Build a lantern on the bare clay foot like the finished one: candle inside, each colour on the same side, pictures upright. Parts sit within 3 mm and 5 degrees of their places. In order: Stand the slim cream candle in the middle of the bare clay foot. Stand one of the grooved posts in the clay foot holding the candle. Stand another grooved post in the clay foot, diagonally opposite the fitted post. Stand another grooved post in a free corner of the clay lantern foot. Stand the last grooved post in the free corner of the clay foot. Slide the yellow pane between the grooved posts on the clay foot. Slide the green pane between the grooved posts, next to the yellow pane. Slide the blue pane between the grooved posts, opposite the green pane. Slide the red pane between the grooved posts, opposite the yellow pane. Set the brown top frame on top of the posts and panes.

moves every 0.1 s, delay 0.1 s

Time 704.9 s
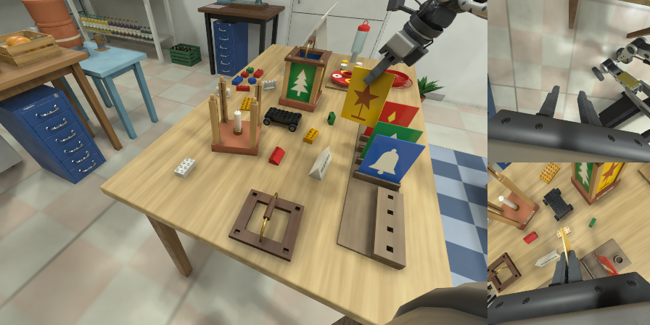C545 R576560391471591529577504564002e599513303 L386565277500600501586500448036e369521208 E480545

R455480512500517498500
R454480511501517499500
R454481510501517499500
R454481508502517499500e468479513
R453480506502517499500e465478510
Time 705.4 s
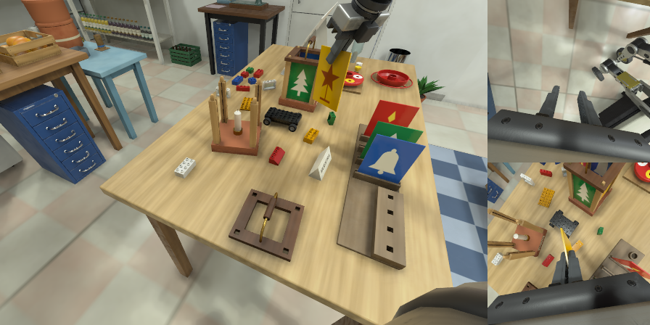C545 R551549397484592537593501537002e587504310 L386565278500600501586500448036e369521208 E480545

R453479505503516500500e465484510
R454480504503516500500e464490511
R453481502503517500500
R453481501504516500500
R456481500505515501500
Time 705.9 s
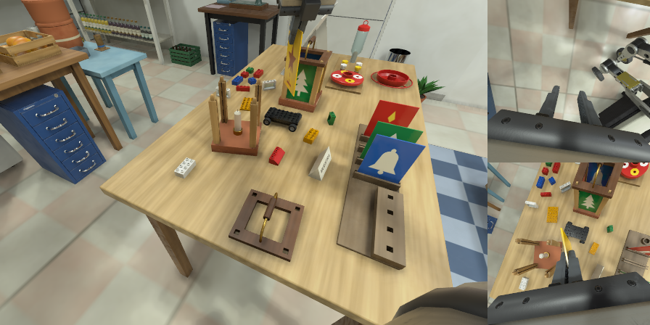C545 R525538400498590544600499506002e566496316 L386565278500600501586500448036e369521208 E480545

R461484499504513501500
R472494499503509501500
R483504499502506500500
R493508500
R498508500
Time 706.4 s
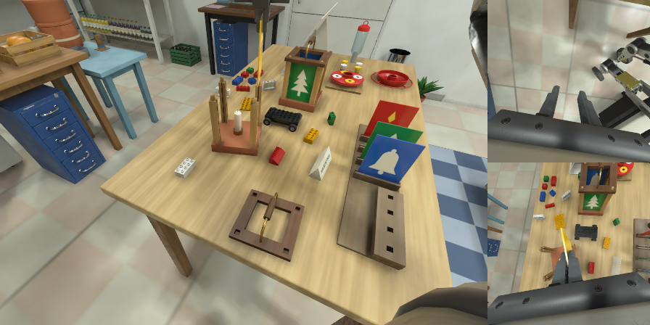C545 R507533400507587550599500485002e549493317 L386565278500600501586500448036e369521208 E480545

R500507500
R501506500
R501504500
hold
hold
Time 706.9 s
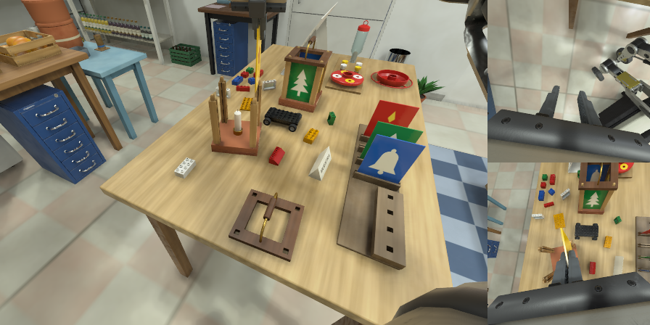C545 R507536400508586550599500485002e549494318 L386565277500600501586500448036e369521208 E480545

hold
hold
R500505499
R499510499
R500514500
R500514501
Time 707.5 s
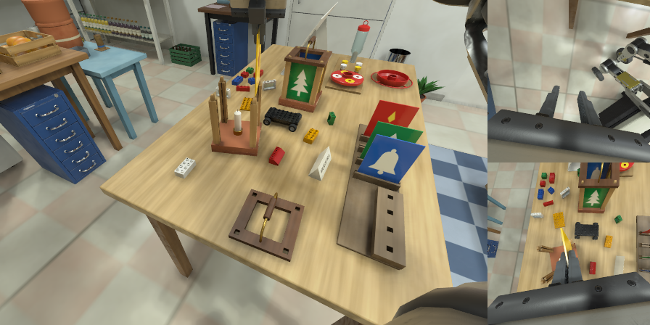C545 R507539399508587550599500485002e550494318 L386565277500600501586500448036e369521208 E480545

R500512500500500501500
R500509499
R500505500
hold
hold
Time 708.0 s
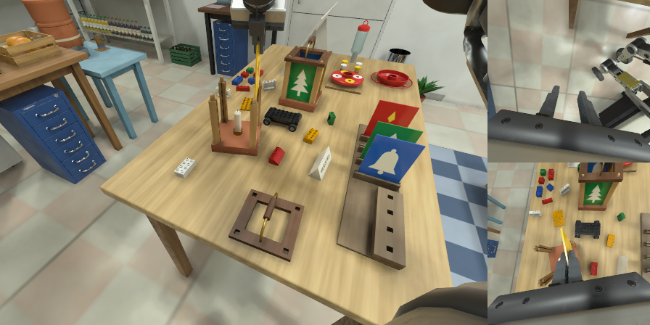C545 R507545400507587550599501485002e551496319 L386565277500600501586500448036e369521208 E480545

hold
R500509499
R500519499
R500529500
R500534501e503517507
R500537500
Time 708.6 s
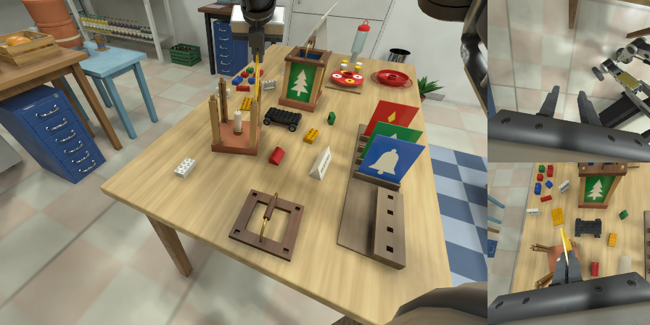C545 R507552399507587550599501485002e552499320 L386565277500600501586500448036e369521208 E480545

R500537500
R500536500
R500536499
R500532499
R500526500
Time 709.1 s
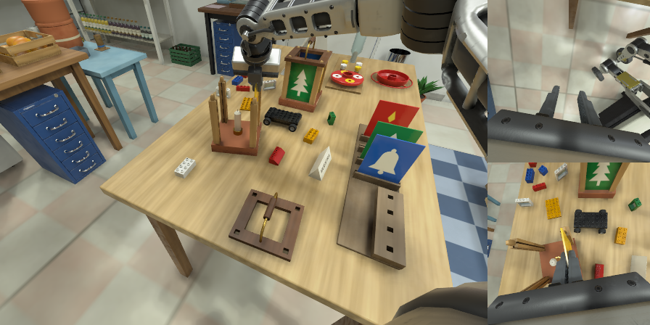C545 R506572399507587549599501485002e553508323 L386565277500600501586500448036e369521208 E480545

R499518500e500513503
R500511500e502511502
R501505500e502506501
hold
hold
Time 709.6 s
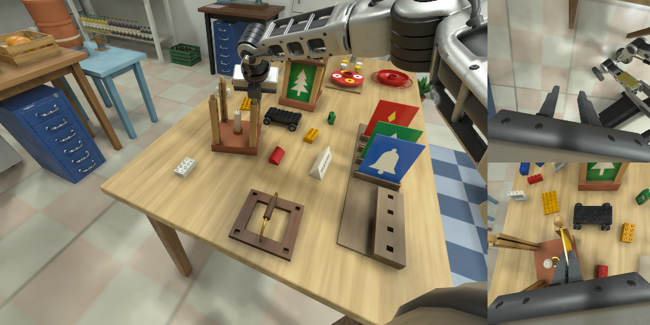C545 R506580399507586550599501485002e553513324 L386565278500600501586500448036e369521208 E480545

hold
R500502500500500499524
hold
R500502500500500500500
hold
hold
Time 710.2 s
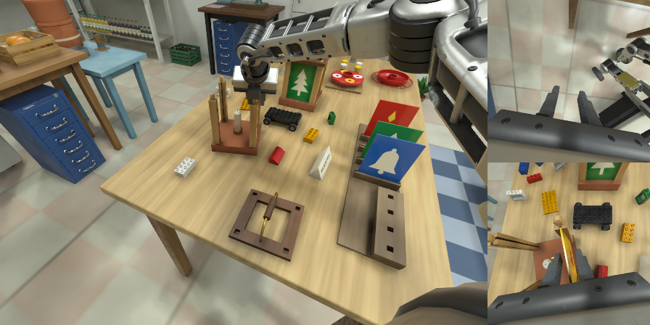C545 R506581399507586550599500485026e553513324 L386564277500600501586500448036e369521208 E480545

hold
hold
R500492496
R499484491
R498480489
R499480489499498500500
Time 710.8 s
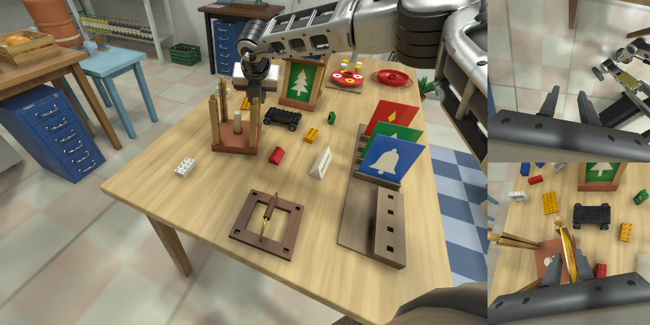C545 R506578398507586550599501485026e554511324 L386564278500600501586500448036e369521208 E480545

R504479487497494499500
R511478485496489499500
R524484485496486500500
R536493485496485500500
R544500486496484500500
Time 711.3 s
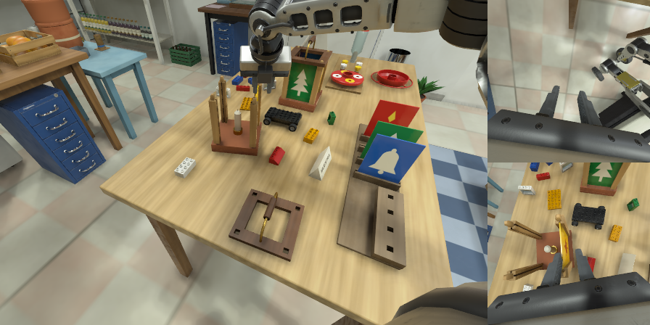C545 R511567390501589547600499499026e566505320 L386565278500600501586500448036e369521208 E480545

R547502486496484500500
R548503486497484500500
R548503485497484500500e544511474
R548502485498484500500e540512472
R547503485498483501500e536514471
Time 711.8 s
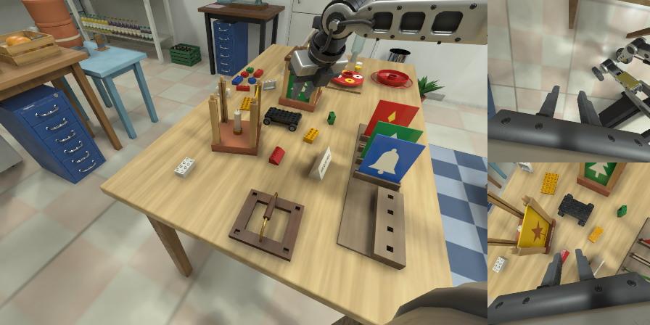C545 R537567382488591539596500529026e593510308 L386565278500600501586500448036e369521208 E480545

R548503486499483501500e533518470
R548502486499484501500
R548502486499484501500
R548502486500483501500
R548502486501483502500
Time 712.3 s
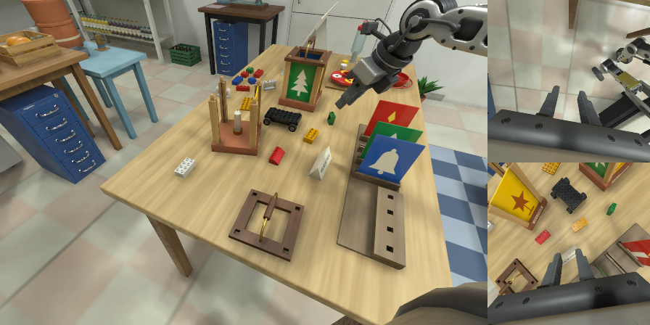C545 R563569374474591532582503557026e610519292 L386565278500600501586500448036e369521208 E480545

R548503485501483502500
R548503485501484502500
R547502486502484502500
R545501487502485503500
R540503488502486503500
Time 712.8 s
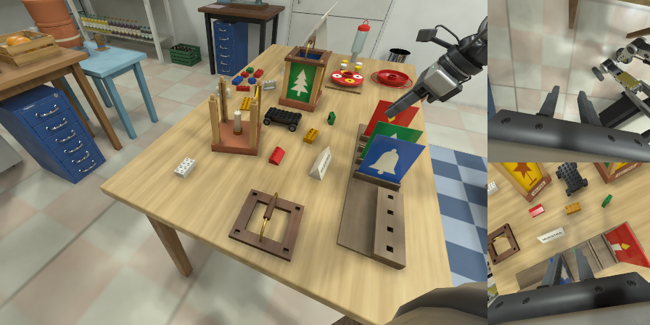C545 R589570366461589524561505579026e616527281 L386565277500600501586500448036e369521208 E480545

R527506492502488502500
R513509497502491501500
R501512500501495501500
R495512502
R496508502
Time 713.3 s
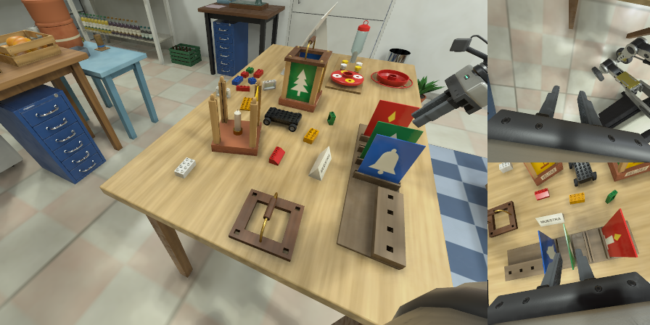C545 R601573363453586519545504589026e616527281 L386565277500600501586500448036e369521208 E480545

hold
hold
hold
hold
R497506501500499500500
R493513503
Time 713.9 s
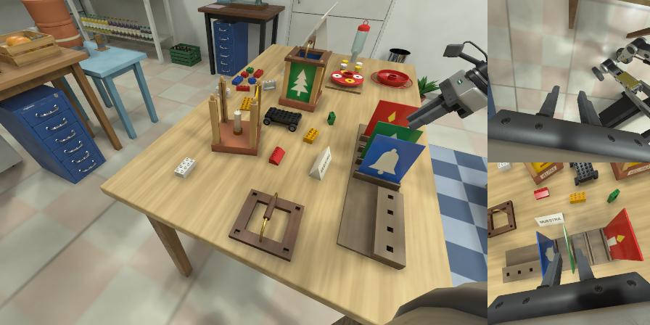C545 R600575363453586519545504589026e616527281 L386565277500600501586500448036e369521208 E480545

R490519504
R488522504
R491518504
R494512503
R497505501
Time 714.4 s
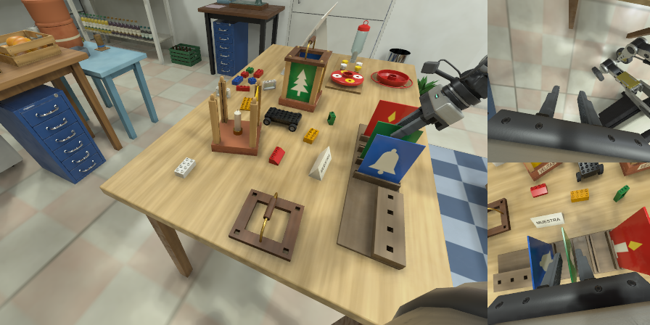C545 R595585365453586518544504590026e615527284 L386565277500600501586500448036e369521208 E480545

R499502500
hold
R500500500500500500474
hold
hold
hold
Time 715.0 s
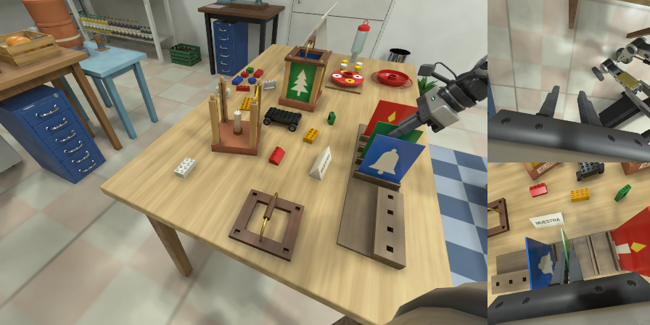C545 R594586365453586518544504590004e615527284 L386565277500600501586500448036e369521208 E480545

hold
hold
R500491500
R500481500
R497473501
R491470502500499500500
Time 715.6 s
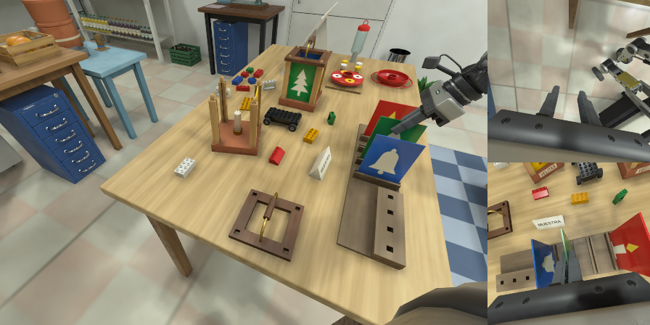C545 R594581365453586519544504590002e615527284 L386565277500600501586500448036e369521208 E480545

R477469504500498500500
R464470507500497500500
R457471508500496499500
R454471508501496499500
R454472508501496500500e488483517
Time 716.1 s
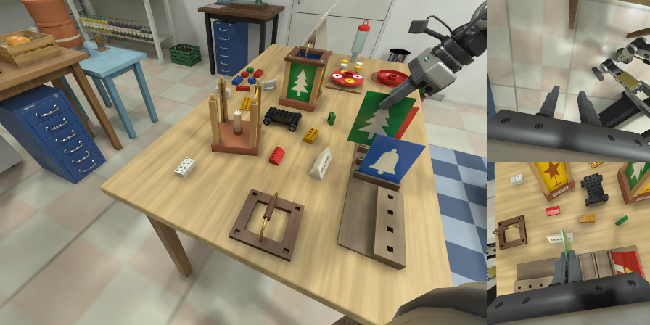C545 R578564369453587516539504592002e613524287 L386565277500600501586500448036e369521208 E480545

R454472509501496500500e486483519
R453472509501496500500e483483521
R452475508500496500500
R452475509500496500500
R453476509500496500500
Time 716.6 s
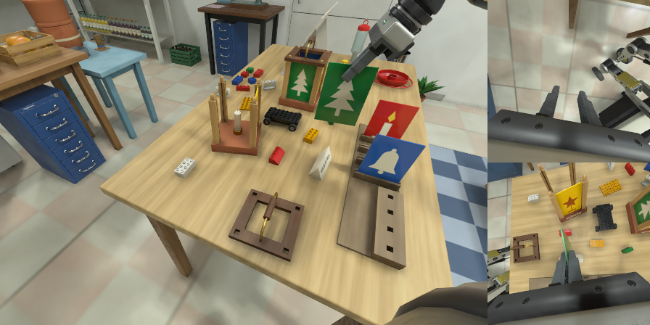C545 R552550373453587514532503595002e605515298 L386565277500600501586500448036e369521208 E480545

R452477509501496501500
R451478510501496501500
R451478510501496500500e466482520
R451479509501496500500e463482519
R450480509501497500500e461485517
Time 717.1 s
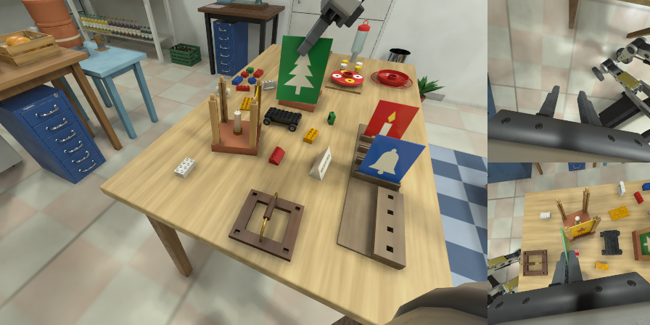C545 R525537378452587511525502597002e588506310 L386565278500600501586500448036e369521208 E480545

R450482509501497500500e457488517
R449483510501496500500e452489515
R450484510501496500500
R453489509501496500500
R459498508501497500500
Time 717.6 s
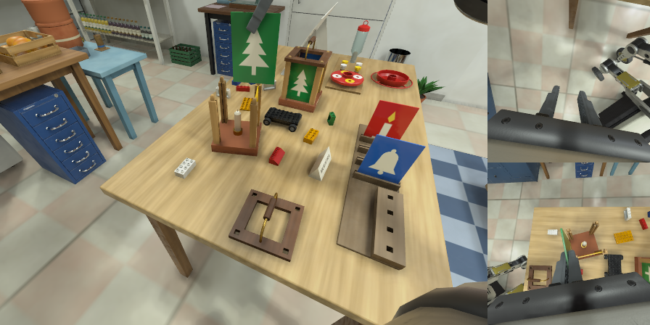C545 R498528384451587508518501598002e563499318 L386565277500600501586500448036e369521208 E480545

R473510505
R486519503
R496517501500500501500
R500512500
R500507500
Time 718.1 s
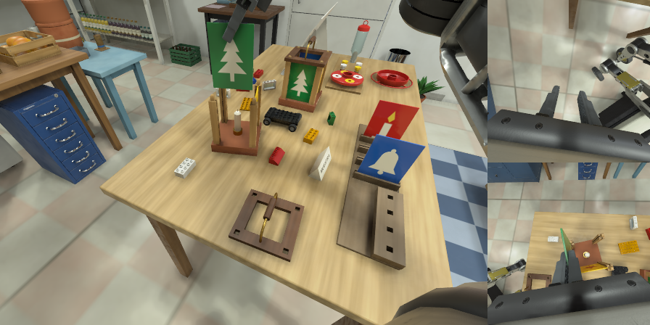C545 R487534385451587507516500599002e551502321 L386565277500600501586500448036e369521208 E480545

R500506500
R501504500
R501502500
hold
hold
hold
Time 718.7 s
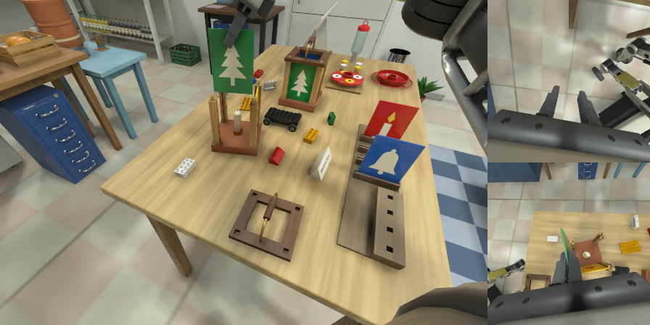C545 R488537386451587507516500599002e553503322 L386565277500600501586500448036e369521208 E480545

R500505500
R499510501
R500514501
R500514500501499500500
R500513500
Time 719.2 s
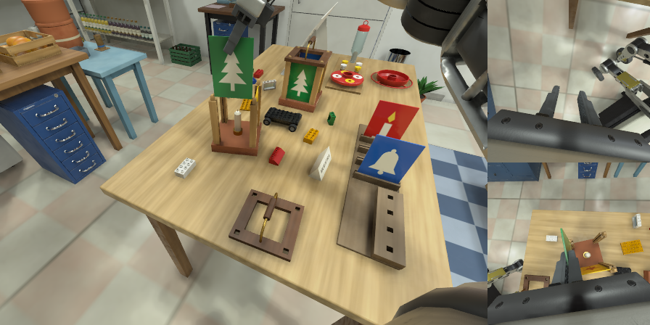C545 R488541386451587508515500599002e554505322 L386565277500600501586500448036e369521208 E480545

R500510500500500500500
hold
hold
hold
R500500501
R500496501
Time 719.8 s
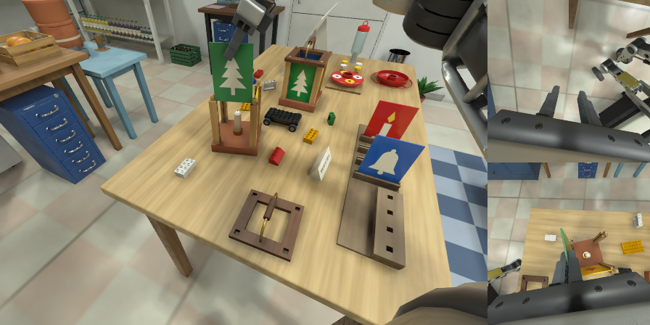C545 R487544386451587508515499599002e555506322 L386565278500600501586500448036e369521208 E480545

R500495500
hold
hold
hold
R500499500
hold
